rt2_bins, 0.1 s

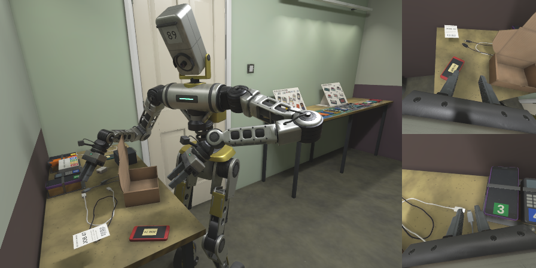R 437 -356 67, 67 -3 -74, -4 -100 0, 26. L 383 120 154, 54 -54 -64, -71 -71 0, 46. Base. Camera 892 573 523, -80 -52 -29, -53 85 -3

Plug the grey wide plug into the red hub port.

0 127 129 120 128 128 130 194 128 128 128 128 128 128 148 128 128 128
